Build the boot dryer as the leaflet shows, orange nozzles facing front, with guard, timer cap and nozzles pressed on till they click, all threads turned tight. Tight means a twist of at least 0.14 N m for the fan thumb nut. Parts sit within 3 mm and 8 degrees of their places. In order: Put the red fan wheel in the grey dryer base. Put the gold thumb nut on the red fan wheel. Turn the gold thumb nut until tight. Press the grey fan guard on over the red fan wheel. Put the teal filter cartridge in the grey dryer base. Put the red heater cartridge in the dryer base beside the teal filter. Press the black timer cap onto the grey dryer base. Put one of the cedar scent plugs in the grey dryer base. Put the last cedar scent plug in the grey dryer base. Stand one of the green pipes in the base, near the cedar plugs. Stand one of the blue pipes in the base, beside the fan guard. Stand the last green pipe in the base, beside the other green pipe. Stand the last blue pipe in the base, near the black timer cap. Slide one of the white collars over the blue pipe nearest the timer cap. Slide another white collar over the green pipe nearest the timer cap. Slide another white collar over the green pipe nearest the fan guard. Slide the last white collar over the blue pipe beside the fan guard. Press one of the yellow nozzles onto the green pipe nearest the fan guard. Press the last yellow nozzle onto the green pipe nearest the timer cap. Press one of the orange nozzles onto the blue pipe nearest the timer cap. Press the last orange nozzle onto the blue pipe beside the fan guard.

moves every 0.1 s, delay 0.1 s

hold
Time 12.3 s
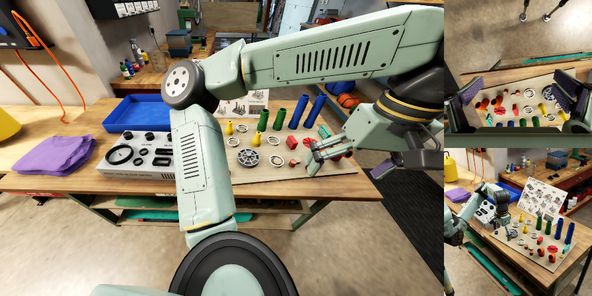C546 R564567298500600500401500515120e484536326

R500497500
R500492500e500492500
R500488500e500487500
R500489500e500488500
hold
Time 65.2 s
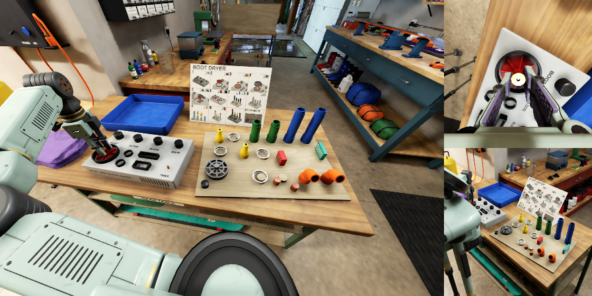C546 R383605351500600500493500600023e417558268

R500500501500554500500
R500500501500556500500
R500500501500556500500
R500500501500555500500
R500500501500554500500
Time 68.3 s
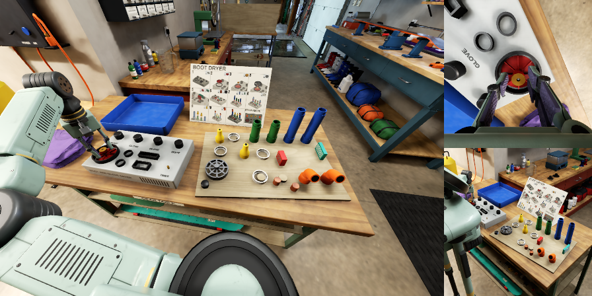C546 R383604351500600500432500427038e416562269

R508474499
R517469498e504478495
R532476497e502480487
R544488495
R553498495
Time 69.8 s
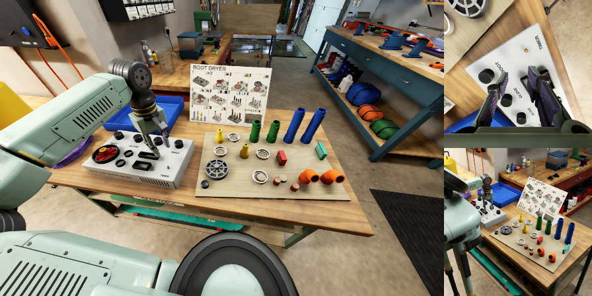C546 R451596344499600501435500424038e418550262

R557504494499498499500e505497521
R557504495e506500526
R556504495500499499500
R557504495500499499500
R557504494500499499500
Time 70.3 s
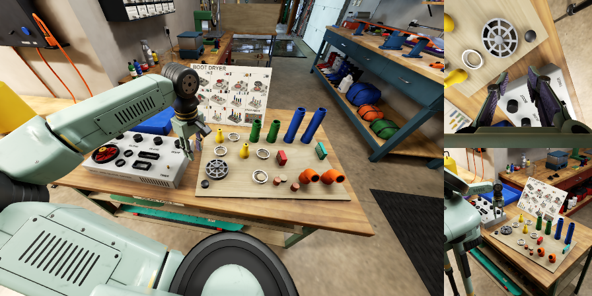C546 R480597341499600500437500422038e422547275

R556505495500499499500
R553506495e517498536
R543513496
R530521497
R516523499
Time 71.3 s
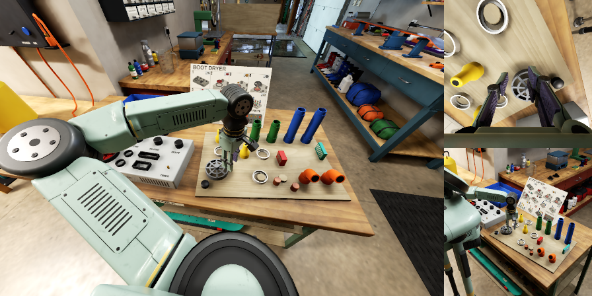C546 R508609338500600500438500422038e430547293

R494498501500498500500
R488497501500496500500
R480494502500492500500
R475493503500490500500
R473495503500490500500
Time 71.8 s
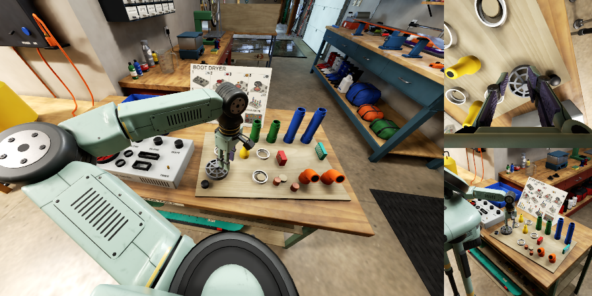C546 R501607339500600500446500416038e427547287

R476498502500492500500
R485504501
R494509501500498501500
R499508500
R500503500500500500500
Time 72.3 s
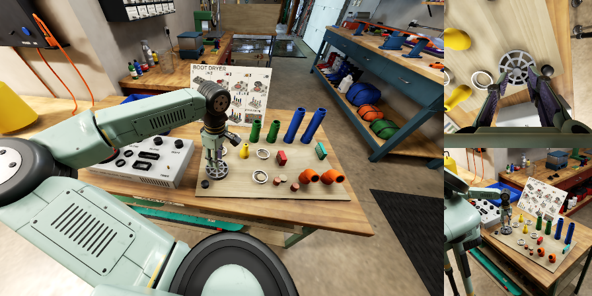C546 R494608340500600500453500412038e424548283

hold
hold
R501508501
R501515502
R501518502
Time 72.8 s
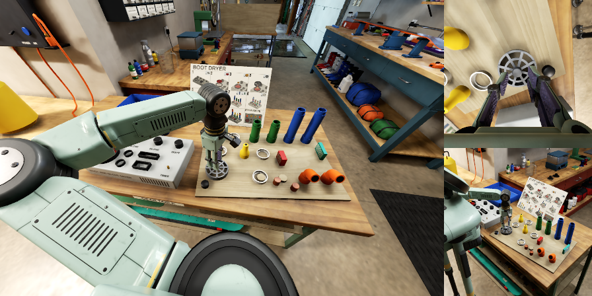C546 R494611340500600500453500412038e424550283

R500516501
R500509500
R500503500
hold
hold
R500500500500500500476
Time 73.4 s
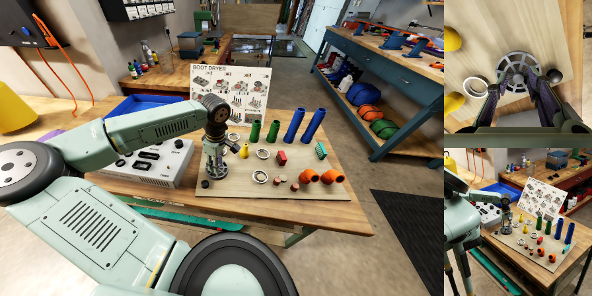C546 R494616340500600500453500412038e424552284

hold
hold
hold
hold
hold
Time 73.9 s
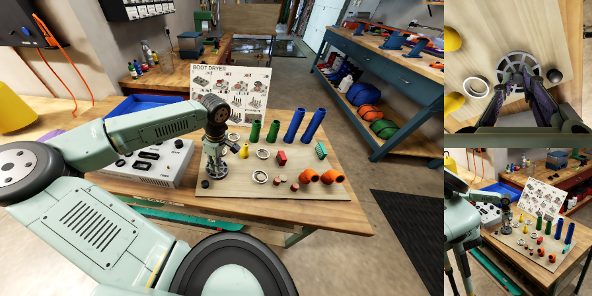C546 R494616340500600500453500412020e424552284

hold
R500500500500500500492
hold
hold
R500495500
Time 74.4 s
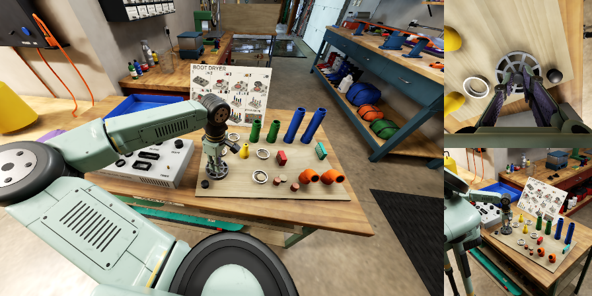C546 R494616340500600500453500412019e424552284

R500488500
R496478500
R489468501500499500500
R475467502500495500500
R461474504500489500500
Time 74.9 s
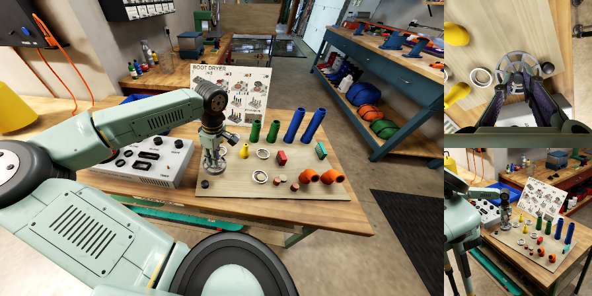C546 R489604341500600500455500411019e423548279

R450481505500484500500
R446485505499481500500
R447487505499481501500e495494473
R451489504500481501500e498493477
R452489504500480501500e498494479
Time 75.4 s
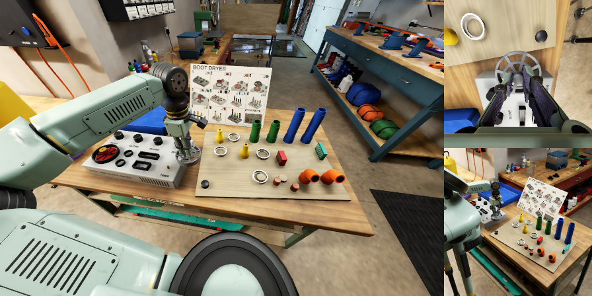C546 R463596343501600500486500401019e420545265

R454491504500481501500e499496485
R454492505500480501500e499497488
R455492505500480501500e500496490
R455492504500480500500e501495493
R457493504500481500500
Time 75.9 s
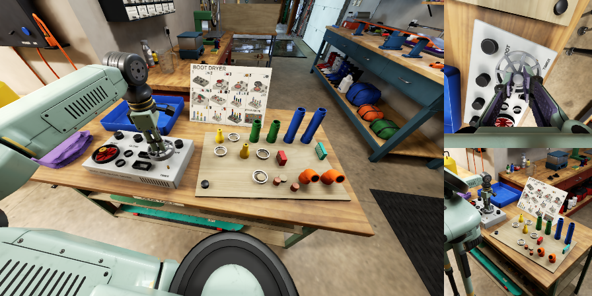C546 R439591346501600500522499402019e419544259

R456494504500481501500
R455494504500481501500
R453493504501480501500
R452493505501481501500
R450493505500481501500
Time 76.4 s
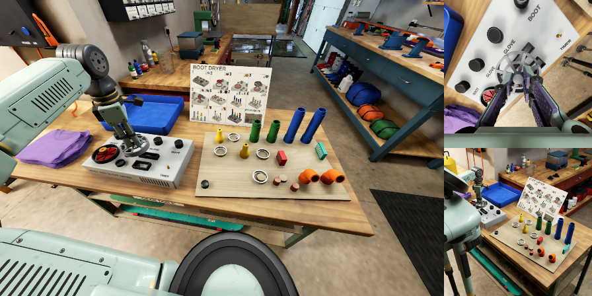C546 R415588348501600500554500416019e420543259

R449493505500481501500
R447492505500481501500
R447493506500482501500
R453500505500487501500
R465512504500494501500
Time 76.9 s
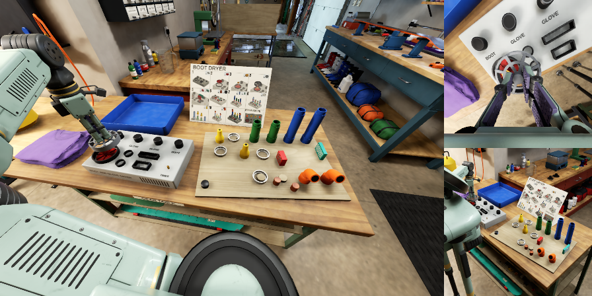C546 R388585350501600500578499437019e421544269

R479520502500498501500
R491521501
R498514501
R501506501
hold
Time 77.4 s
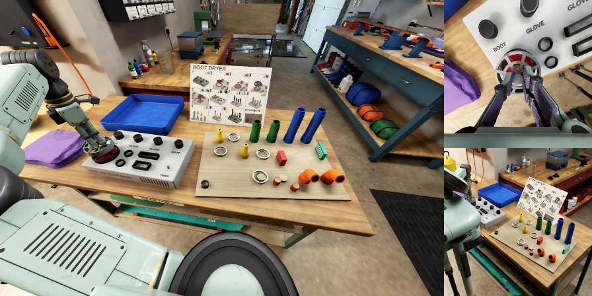C546 R383593351500600500579500439019e420549270

R500500500
hold
R500504500
R500512500
R500515500
R500512500
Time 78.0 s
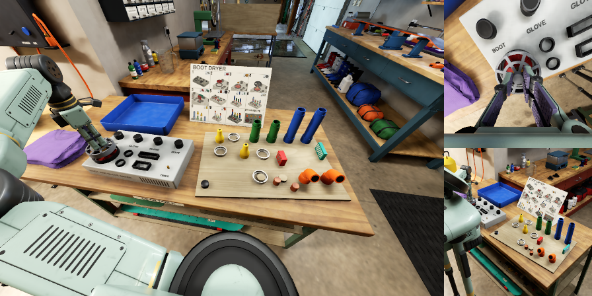C546 R383597351500600500579500439019e419550269

R500511500
R500513500
R500515500
R500520500
R500523500
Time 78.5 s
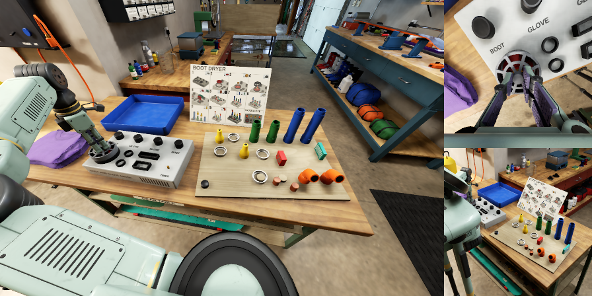C545 R382599351499600501579501439020e418552269

hold
R500516500
R500507500
R500501500
R500498500
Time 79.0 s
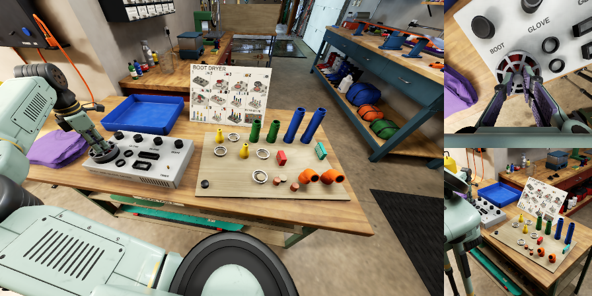C546 R382599351500600500579501439019e418552269

R500496500
hold
hold
R500496500500500500540
R500496500500500500540
R500498500500500500540
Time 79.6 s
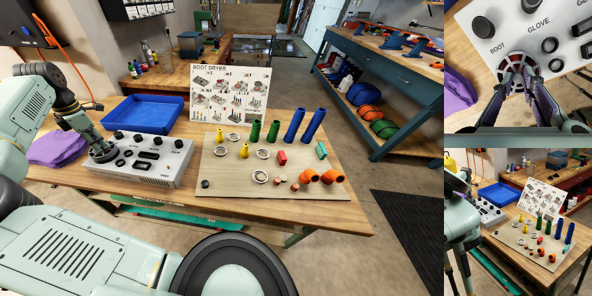C546 R382598351500600500579501439027e419551269

R500501500500501500539
hold
hold
hold
R500501500
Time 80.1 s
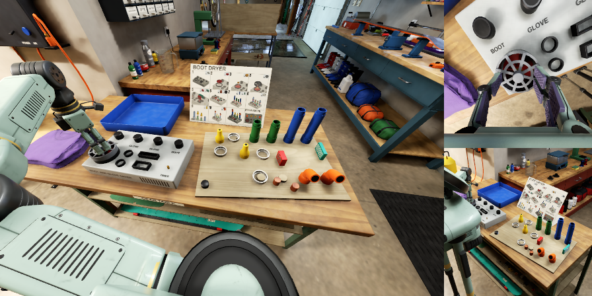C546 R382598351500600500578501438066e419551269

hold
hold
R500496500
R500488500
R506480500
R515474500
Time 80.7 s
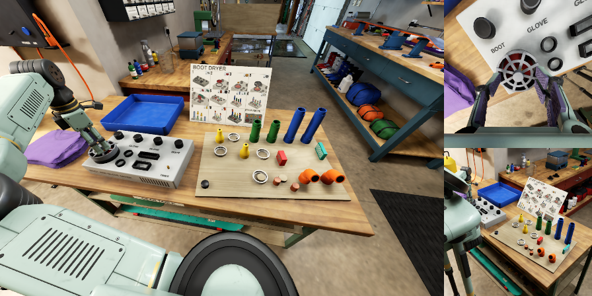C546 R383595351500600500579501438066e419549269

R529477500499501500500
R544487500500503500500
R554495500500505500500
R557498500500506499500e499497488
R558499500500507499500e497504494
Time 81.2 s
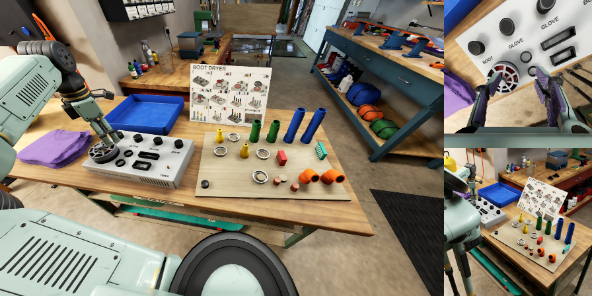C546 R402587351499600500575501434066e420544263

R558499500500508499500
R559499500500508499500
R559498500499507499500
R557499500499507499500
R558499500500508499500
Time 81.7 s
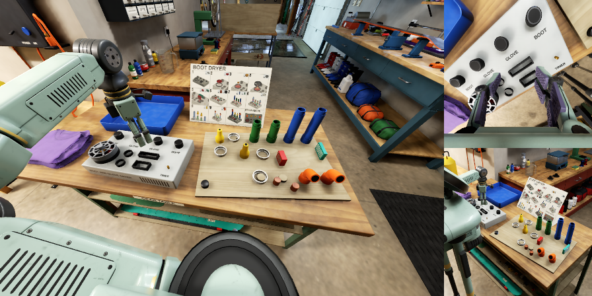C546 R436586351499600500565501424066e421542263

R558499500500509499500e500508517
R558498500500509499500e501510523
R557499501500509499500
R557498500500508499500
R559498500500509499500
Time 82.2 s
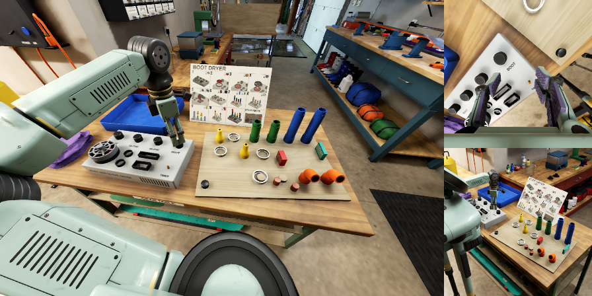C546 R463586351499600500553501415066e423543273

R557499500500509499500
R557499500500509500500
R556498500500509500500
R558498500500509499500e520500537
R558499501500509499500e521508542
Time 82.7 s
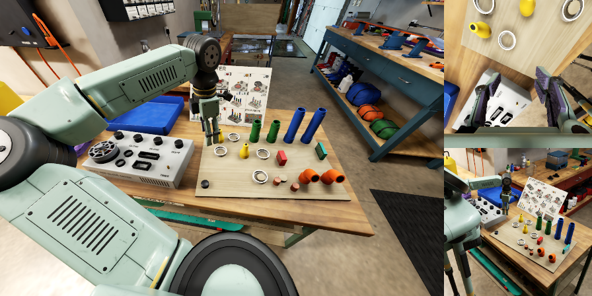C546 R493585351499600500539501408066e432539289

R558499501500509499500e526504541
R557499500500509499500
R558498499500509500500
R558498500500509500500
R557499500500508499500e538508537
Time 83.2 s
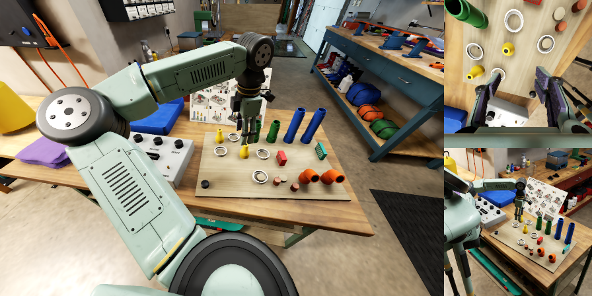C546 R524584351499600500523500403066e449538309

R556499500500508499500e540512537
R556499501500508499500
R558498502500509500500
R557499504501508500500
R557499506501508499500
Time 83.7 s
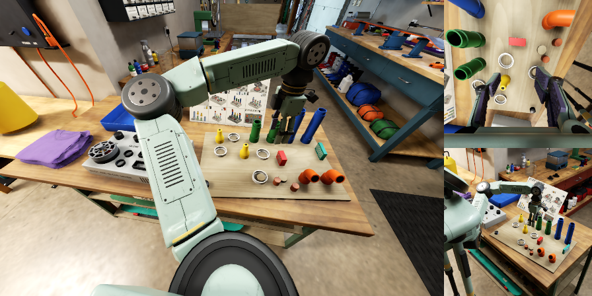C546 R554584351499600499508500400066e473540325

R556499509500508499500
R557498511500508499500
R557499513501507499500
R555499514501506499500
R554501515501506500500
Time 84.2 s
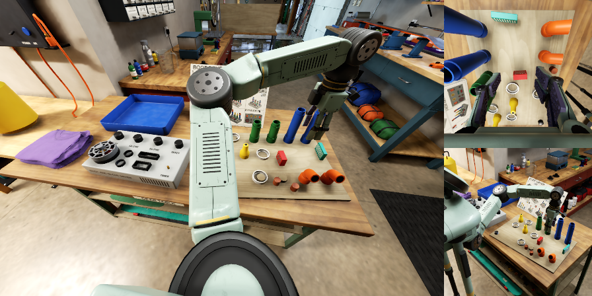C546 R584583356500600499495499400066e503541331

R555506515501505500500
R548518513501504499500
R538533511
R523543509
R511547505
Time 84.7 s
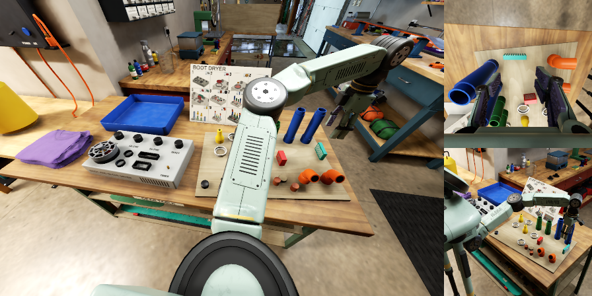C546 R608592363499600499488499401066e527549330

R503542502
R499529502
R499516501
hold
hold
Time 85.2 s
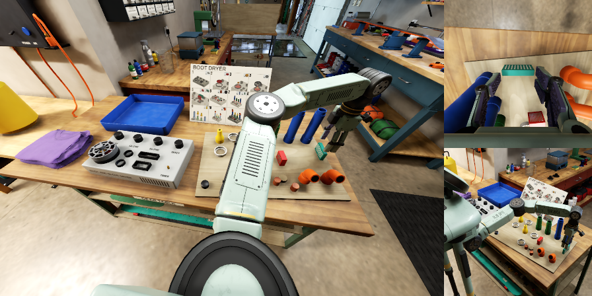C546 R610608363500600500488500401066e525555333

hold
R500500500
R500499500500500500522
R500493500
R500485500
R500472500
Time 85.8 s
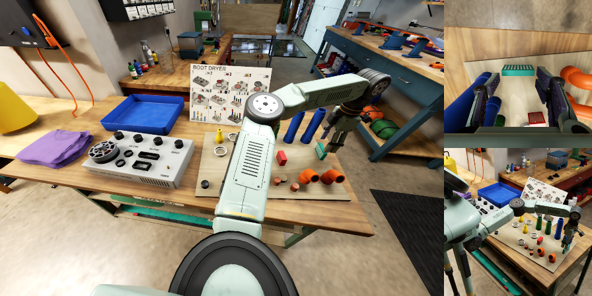C546 R610606364500600500488500401076e525554332

R500461500
R500454500
R500454499
R500461500
R500474500
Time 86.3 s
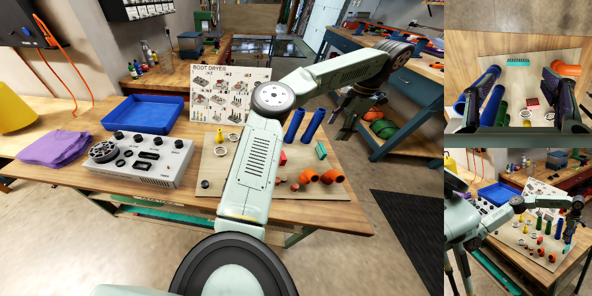C546 R610585364500600500488500401088e530545328

R500499500
R500521500
R500540501
R500549501
R500551500
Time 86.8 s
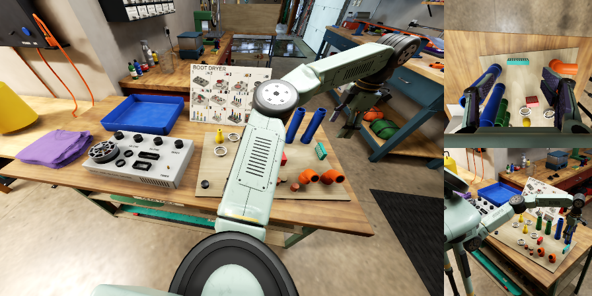C546 R610595364500600500488500401088e527550330

R500549500
R500543500
R500536500
R500526500
R500518500
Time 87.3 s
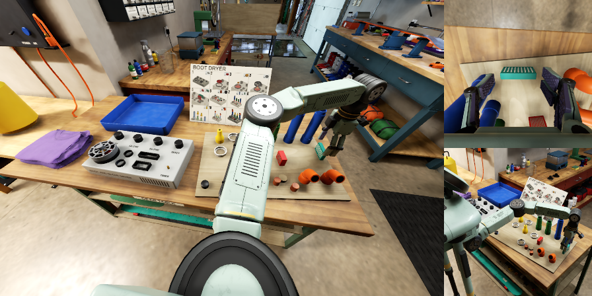C546 R610615364500600500488500401088e525559334

R500509500
hold
hold
hold
R500499500500500500478
hold
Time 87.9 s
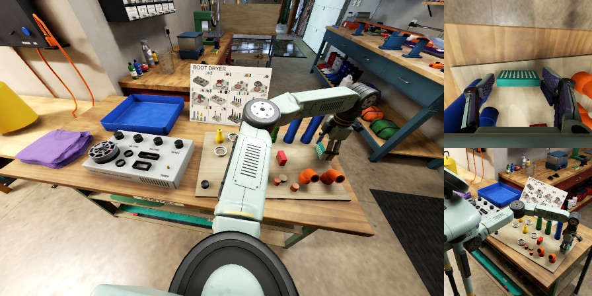C546 R610618364500600500488500401088e524560334

hold
hold
hold
hold
hold
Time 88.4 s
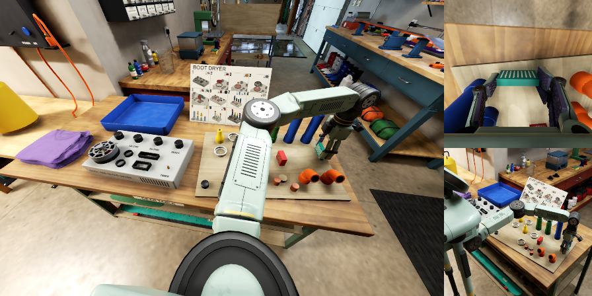C546 R610618364500600500488500401071e524560334

hold
R500496500
R500489500
R500476500
R500463500
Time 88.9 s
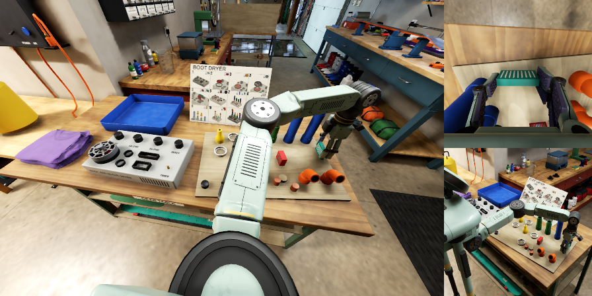C546 R610613364500600500488500401071e525558334

R500453500
R500447500
R497444499
R491447498
R479454498500498500500
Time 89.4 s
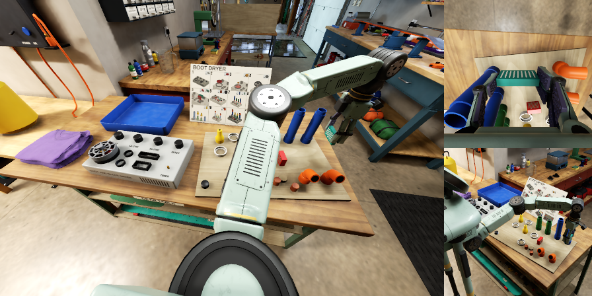C546 R609589363500600500488500401071e527546329

R465466498500494500500
R453480497500491500500
R447493496499490501500
R444502496499488501500
R444505496499487500500
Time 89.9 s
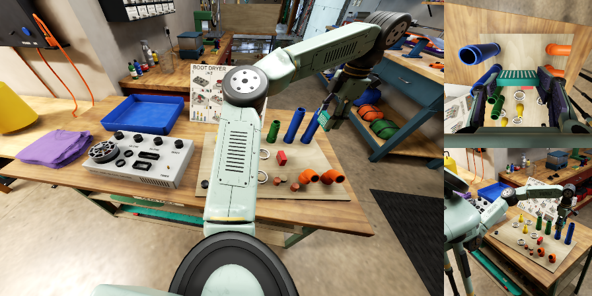C546 R588576362500600501501501400071e503539330

R443505495499487500500
R443505495499486501500
R443506495499485501500
R443506496499485500500
R442505496499484500500
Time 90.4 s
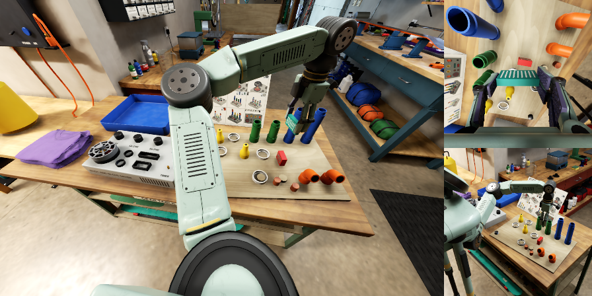C546 R558579359500600501526501403071e474537324

R442505495499484500500
R443505495499484501500
R444505496499484501500
R443505496499484500500
R443505495500484500500
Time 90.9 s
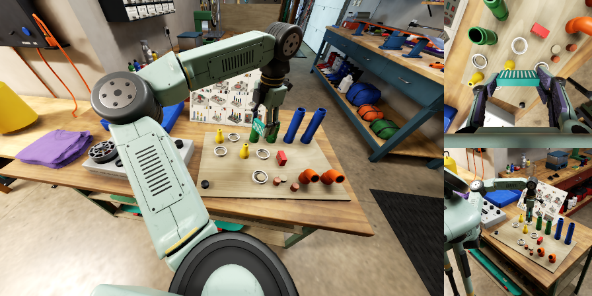C546 R528581357500600500552500415071e450538310

R443505495500483500500
R443505495500483501500
R444505496499484501500
R443505496499484501500
R443504495500484500500
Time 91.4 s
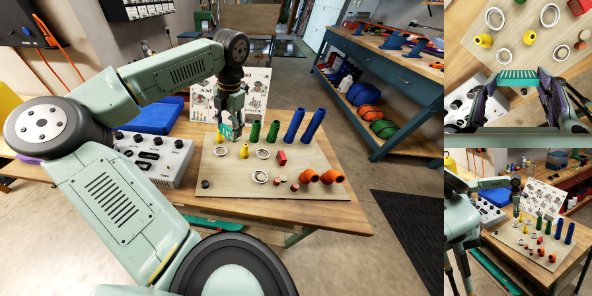C546 R499584354500600500575500434071e432541292

R444504495500485500500
R445504496500486501500
R444505496500486501500
R444505495500486500500
R444504495500486500500
